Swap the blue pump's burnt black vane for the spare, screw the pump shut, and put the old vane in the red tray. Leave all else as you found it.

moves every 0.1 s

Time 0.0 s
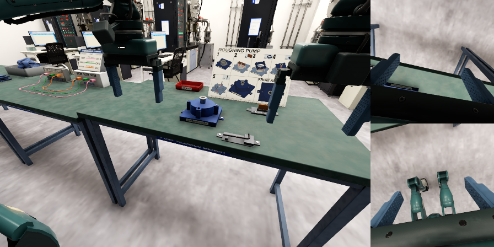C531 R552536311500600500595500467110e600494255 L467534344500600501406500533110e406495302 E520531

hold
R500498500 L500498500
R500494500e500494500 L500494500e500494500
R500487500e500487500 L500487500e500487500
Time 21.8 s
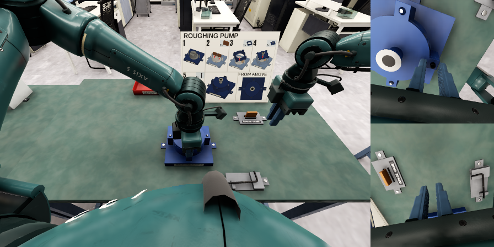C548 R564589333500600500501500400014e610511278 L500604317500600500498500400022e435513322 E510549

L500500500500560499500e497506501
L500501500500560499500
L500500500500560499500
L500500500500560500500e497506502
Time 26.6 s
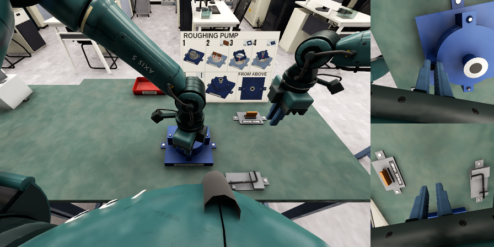C548 R564589333500600500501500400014e610511278 L500604317500600500539500592009e445499316 E510549

L499500500500503500500
L500500500500509500500
L501500500500528500500
L501500500500548500500
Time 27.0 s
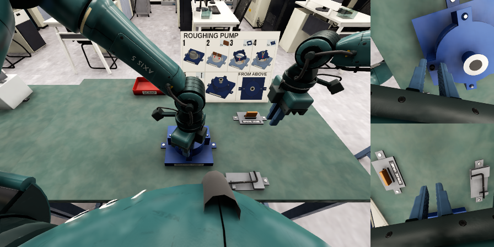C548 R564589333500600500501500400014e610511278 L500604317500600500555500584022e444500317 E510549

L500500500500558499500
L499500500499561499500
L500500500499561499500
L501500500500561499500e494510504
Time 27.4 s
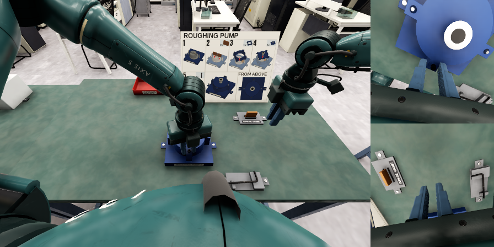C548 R564589333500600500501500400014e610511278 L500604317500600499599500515022e439506320 E510549

L500500500500561499500
L500500500500561499500
L500500500500560499500
L500500500500560499500e496506502
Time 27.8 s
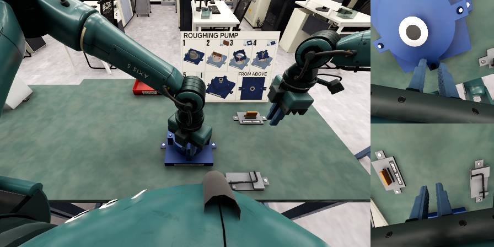C548 R564588333500600500501500400014e610511277 L500604317500600500575500434022e436510321 E510549

L500500500500561499500
L500500500500560499500
L500500500500560499500
L500500500500561499500e497507502
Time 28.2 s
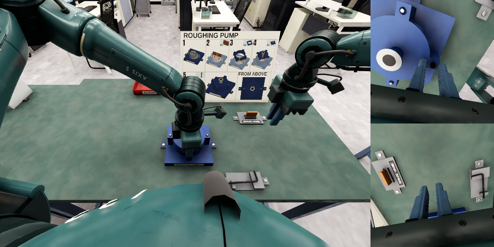C548 R564588333500600500501500400014e610511277 L500604317500600500499500400022e434514322 E510549

L500500500500561499500
L500500500500561500500
L500500500500560500500e499505501
L500500500500560499500
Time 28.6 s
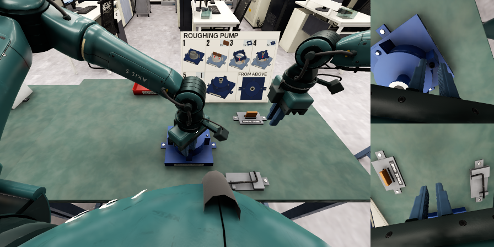C548 R564589333500600500501500400014e610511277 L500604317500600500423500436022e433516323 E510549

L500500500499561499500
L500500500499561499500e498505501
L500501500500560499500
L500500500500561499500
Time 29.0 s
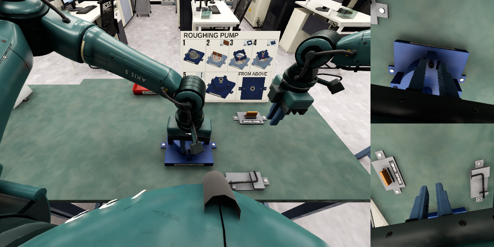C548 R564588333500600500501500400014e610511277 L500604317500600500402500518022e432518323 E510549

L500500500500561500500
L500500500500560499500e499504501
L500501500500561499500
L500500500500557499478
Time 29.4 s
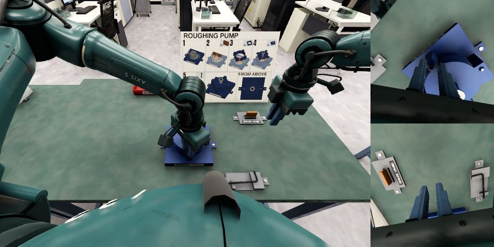C548 R564589333500600500501500400014e610511278 L500604317500600500441500581022e431521324 E510549

L500500500500537500500
L500500500500516500500
L500500501
L500500501500501500500
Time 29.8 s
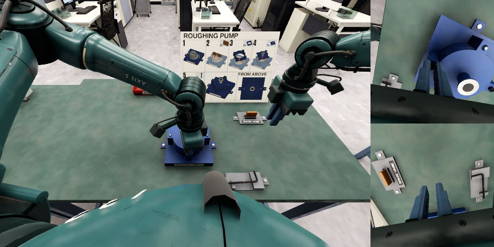C548 R564589333500600500501500400014e610511278 L500604317500600500482500598008e431522324 E510549

hold
hold
L500500501501475500500e502495499
L500500501501451501500
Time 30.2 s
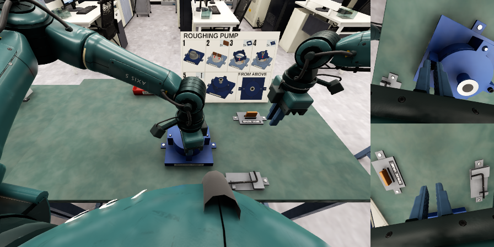C548 R564589333500600500501500400014e610511278 L500604317500600500472500596008e431521324 E510549

L500500501500439501500
L500500501500437501500e502494499
L499500502501437501500
L499500502501438501500
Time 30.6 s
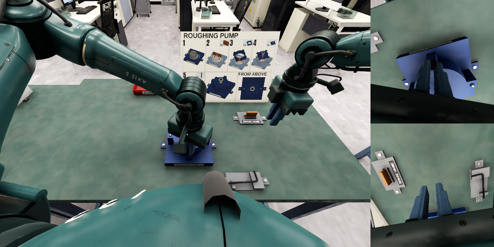C548 R564589333500600500501500400014e610511278 L500604317500600499413500549008e432519324 E510549

L499500502501438501500e502494499
L499500502500438501500
L498500502500438502500e503492498
L498500502501438502500
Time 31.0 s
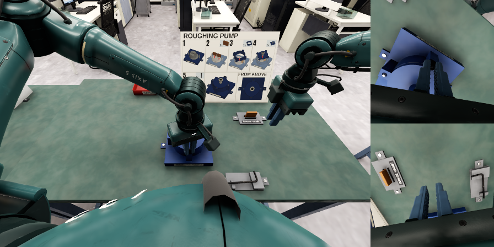C548 R564589333500600500501500400014e610511278 L501604317501600499410500456008e432517323 E510549

L498500502501437502500
L497500502501438502500
L497500502500438502500e504491498
L497500501500437502500
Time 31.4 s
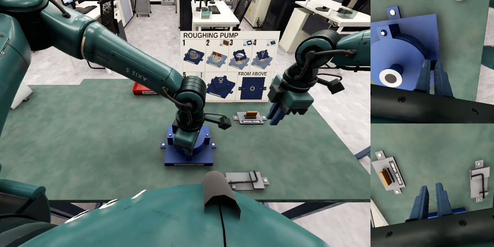C548 R564588333500600500501500400014e610511278 L501604317501600499477499403008e434515323 E510549

L497500501501437502500
L497500501501437502500
L497500501500438502500e507488496
L497500500500438502500
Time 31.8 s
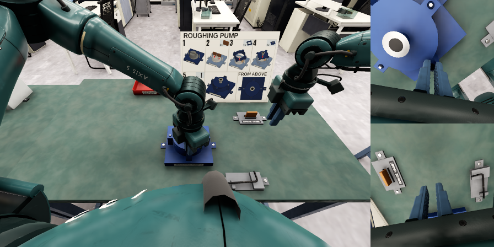C548 R564589333500600500501500400014e610511278 L501604317501600500560499420008e436511322 E510549

L497500500500438502500
L497500500500438502500
L498500500500438502500
L498500500500438502500
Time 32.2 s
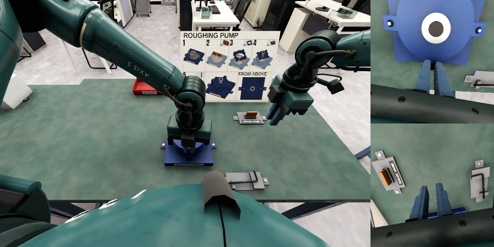C548 R564588333500600500501500400014e610511278 L501604317501600500600499495008e438507320 E510549

L498500500500438502500e510486494
L498500500500438501500
L498500500500438501500
L499500500500442501500
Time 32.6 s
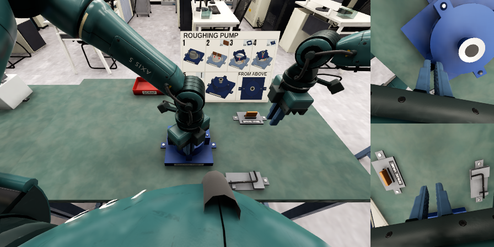C548 R564588333500600500501500400014e610511278 L500604317501600500575499566008e442502318 E510549

L499500500500463501500
L499500501500485501500
L499500501500497501500
hold
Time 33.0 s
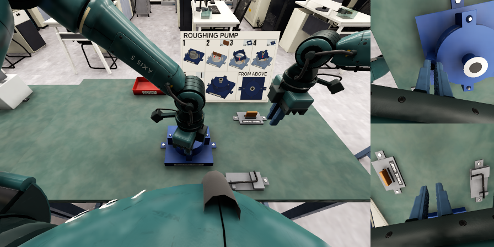C548 R564588333500600500501500400014e610511278 L500604317500600500539500592008e444500317 E510549

L499500501500500501514
L499500501500503500500
L499500501500509500500
L500500499500528500500
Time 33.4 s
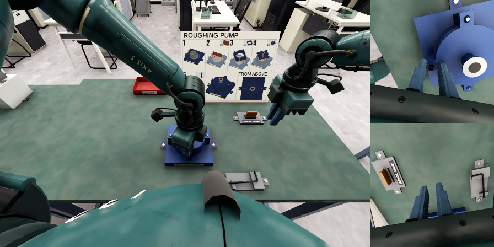C548 R564588333500600500501500400014e610511277 L500604317500600500544500590022e443500317 E510549

L501500499500548500500
L500500500500559499500
L500500500500560499500e491511505
L500501500500560499500
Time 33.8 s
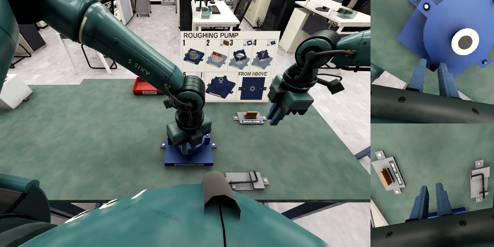C548 R564588333500600500501500400014e610511277 L500604317500600500594500535022e440505319 E510549

L500500500500560499500
L500500500500561499500e494510504
L500500500500560500500
L500500500500561500500
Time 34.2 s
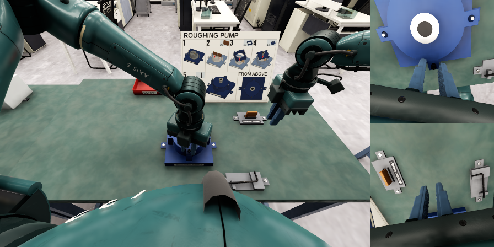C548 R564588333500600500501500400014e610511277 L500604317500600500587500451022e437509321 E510549

L500500500499560499500
L500500500499561499500e496507502
L500500500500560499500
L500500500500560499500
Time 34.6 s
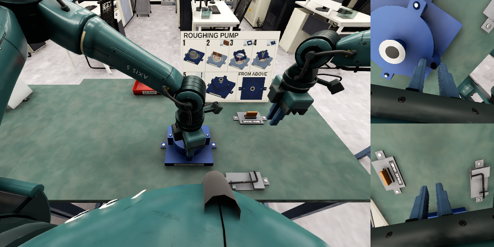C548 R564588333500600500501500400014e610511277 L500604317500600500530500405022e435512322 E510549

L500500500500560499500
L500501500500561499500e497506502
L501500499500561499500
L500500500500560500500
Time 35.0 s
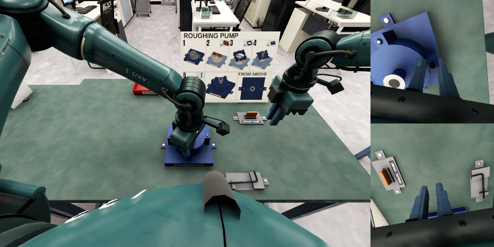C548 R564589333500600500501500400014e610511278 L500604317500600500438500421022e433516323 E510549

L500500500500561500500
L500500500499561499500e497506501
L500500500499560499500
L500500500500560499500e498502500
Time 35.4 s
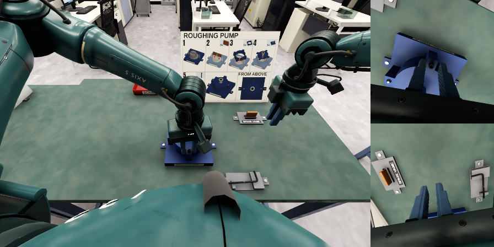C548 R564589333500600500501500400014e610511278 L500604317500600500400500496022e432519324 E510549

L500500500500560499500
L500500500500561499500
L500500500500561500500
L500500500500561500500e500503501
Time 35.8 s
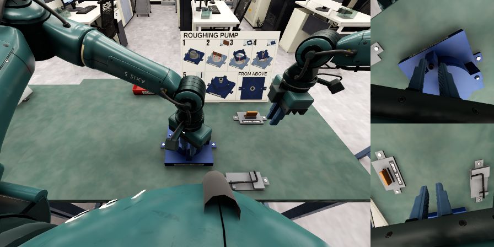C548 R564588333500600500501500400014e610511277 L500604317500600500432500574022e431520324 E510549

L500500500500557499478
L500501500500538499500
L500501500500516500500
L500500501500504500500
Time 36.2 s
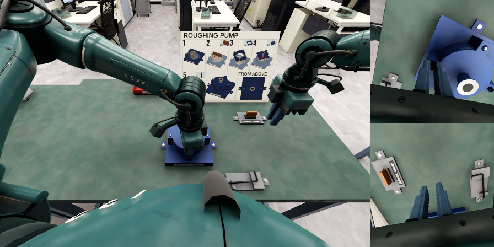C548 R564588333500600500501500400014e610511278 L500604317500600500481500598009e431522324 E510549

L500500501
hold
hold
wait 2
L500500501500475501500
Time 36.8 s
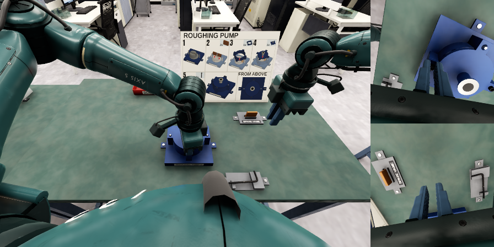C548 R564588333500600500501500400014e610511278 L500604317500600500483500598009e430522324 E510549

L500500501500451501500e503494499
L500500501501440501500
L500500501501439501500
L500500502501437501500
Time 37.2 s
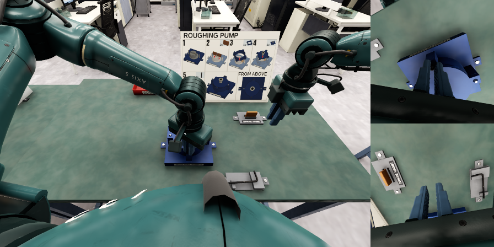C548 R564588333500600500501500400014e610511278 L500604317500600500414500551009e431520324 E510549

L499500502500437501500e501494499
L499500502500437501500
L499500502501438501500
L498500502501438502500e504492498
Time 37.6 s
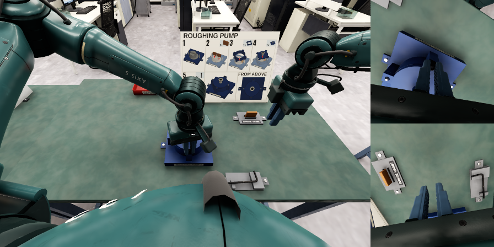C548 R564589333500600500501500400014e610511278 L501604317501600500406501466009e432518324 E510549

L498500502501438502500
L498500502500437502500
L497500502500437502500e503492498
L497500502500438502500
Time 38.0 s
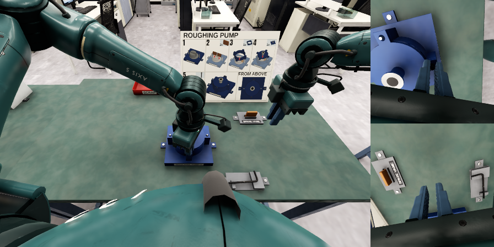C548 R564588333500600500501500400014e610511278 L501604317501600499456500410009e433515323 E510549

L497500501501438502500
L498500501501438502500
L498500501501437502500e505491498
L498500501500438502500
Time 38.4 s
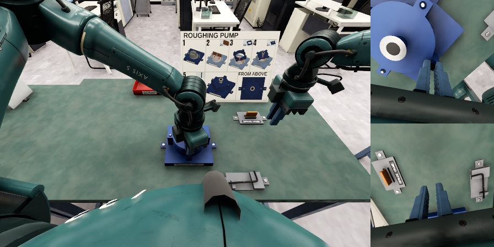C548 R564588333500600500501500400014e610511278 L501604317501600500551500414009e435513322 E510549

L498500501500438501500e506488496
L498500501500437501500
L498500501500438502500
L498500500500437502500
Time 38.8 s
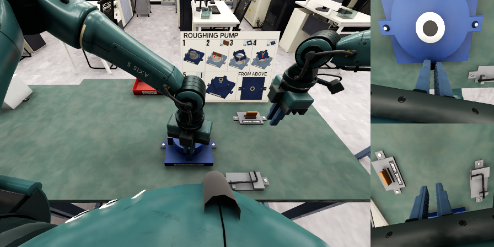C548 R564588333500600500501500400014e610511278 L501604317501600499596499474009e437508321 E510549

L498500500500438502500
L498500500500438502500e510486494
L498500501500438502500
L498500501500437502500
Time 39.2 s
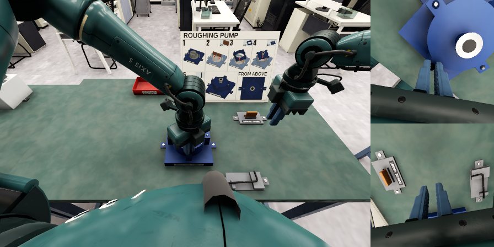C548 R564588333500600500501500400014e610511278 L500604317501600499582500557009e440503319 E510549

L498500501501442502500
L498500501501463501500
L498500501500484501500
hold
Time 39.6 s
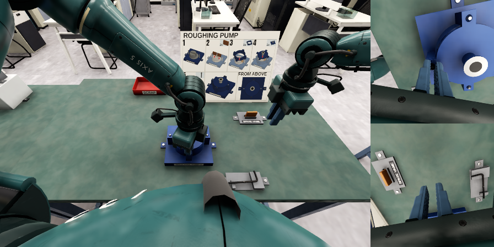C548 R564588333500600500501500400014e610511278 L500604317501600500540500592009e443500317 E510549

hold
L499500501500502501513
L499500501500509501500
L499500500500528500500
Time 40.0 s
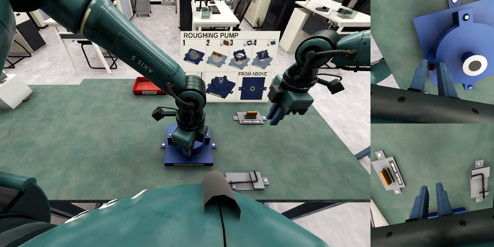C548 R564588333500600500501500400014e610511277 L500604317500600499544501590019e443500317 E510549

L499500500500548499500
L500500500500558499500
L500500500500561499500
L500500500500560499500e494509504
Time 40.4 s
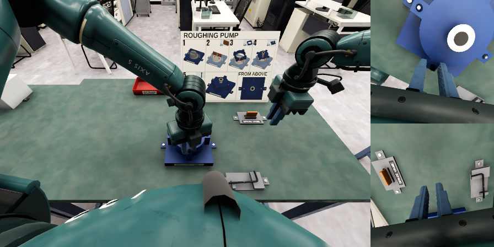C548 R564588333500600500501500400014e610511277 L500604317500600500597500525022e439505320 E510549

L500500499500560499500
L500500500500561499500
L500501500500560499500
L500500501500561499500
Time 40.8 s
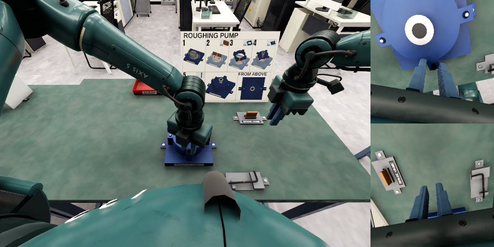C548 R564589333500600500501500400014e610511277 L500604317500600500582500443022e436510321 E510549

L500500499500561499500e497507502
L500500500500561499500
L500500500500561500500
L500500500500560500500
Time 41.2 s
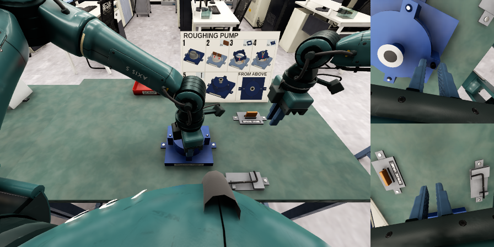C548 R564589333500600500501500400014e610511277 L500604317500600500508500400022e434513322 E510549

L500500500500560499500e497505501
L500500500499560499500
L500500500499561499500
L500500500500561499500
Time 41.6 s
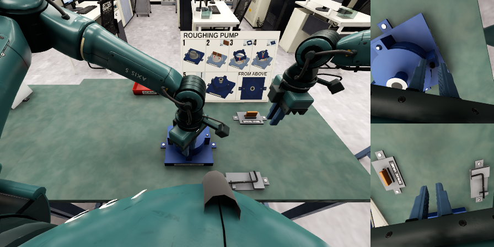C548 R564588333500600500501500400014e610511278 L500604317500600500438500422022e433516323 E510549

L500501500500560499500e498504501
L500500500500561499500
L500500500500560500500
L500500500500560500500
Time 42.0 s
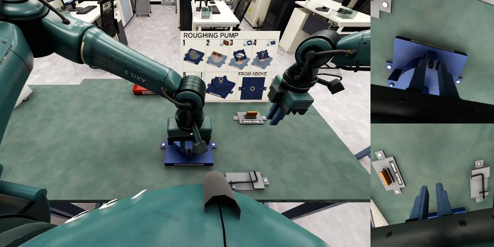C548 R564588333500600500501500400014e610511277 L500604317500600500400500507022e432518324 E510549

L501500500500560499500e499504501
L500500500500561499500
L500500500500561499500
L500501500499560500500e499503501
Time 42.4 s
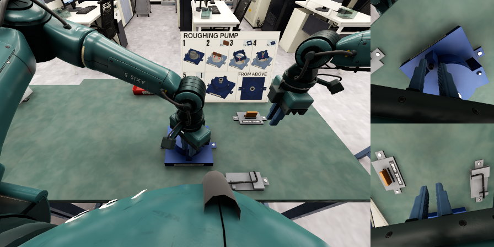C548 R564589333500600500501500400014e610511278 L500604317500600500441500581022e431521324 E510549

L500500500500557500478
L500500500500537500500
L500500500500517500500
hold
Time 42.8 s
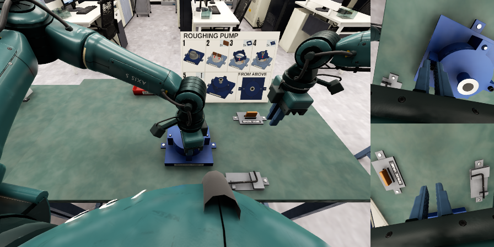C548 R564589333500600500501500400014e610511278 L500604317500600500482500598009e431522324 E510549

hold
hold
hold
L500500501500475500500
L500500501500451500500e501495499
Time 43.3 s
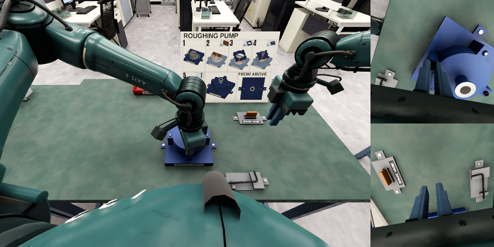C548 R564589333500600500501500400014e610511278 L500604317500600499462501592009e431522324 E510549

L500500501501439501500
L499500501501438501500
L499500502500438501500
L499500502500438501500e501495499
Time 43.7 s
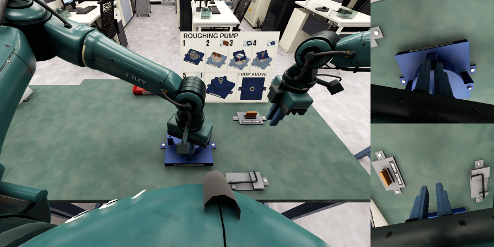C548 R564589333500600500501500400014e610511278 L500604317500600499405501531009e431520324 E510549

L499500502501437501500
L499500502501437502500
L498500502500437502500e503492498
L498500502500437501500
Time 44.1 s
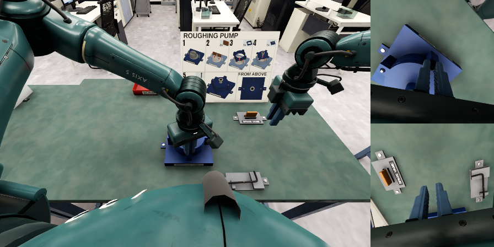C548 R564589333500600500501500400014e610511278 L501604317501600499416500446009e432518324 E510549

L498500502501437502500
L498500502501437502500
L497500502501437502500e504491498
L497500501501437502500
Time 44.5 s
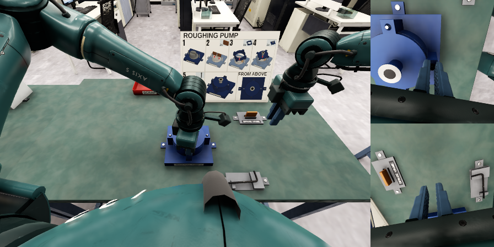C548 R564588333500600500501500400014e610511278 L501604317501600500487500401009e433515323 E510549

L497500501500438502500
L497500501500437502500e504490497
L497500501500438502500
L497500500500438502500
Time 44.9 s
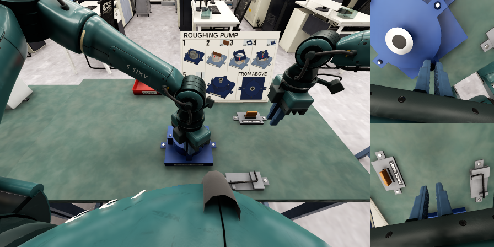C548 R564588333500600500501500400014e610511278 L501604317501600499568499427009e435512322 E510549

L497500500500437502500
L497500500500437502500e508487496
L498500500500437502500
L498500500500438502500
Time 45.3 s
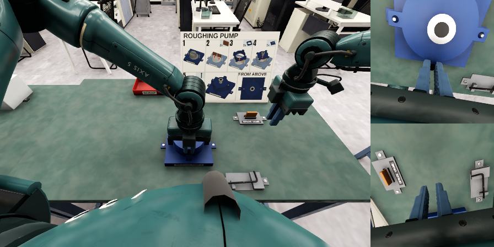C548 R564589333500600500501500400014e610511278 L500604317501600500600499506009e438508321 E510549

L498500500500437502500
L499500500500438502500
L499500500500438501500
L499500500501442501500
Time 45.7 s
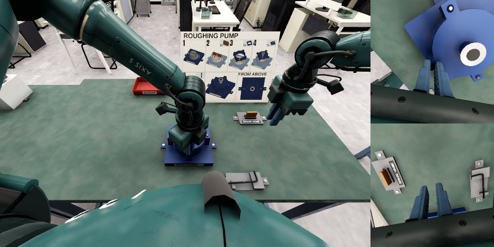C548 R564589333500600500501500400014e610511278 L500604317501600500559500581009e441503319 E510549

L499500500500462501500
L499500500500486501513
L499500500500498500500
hold
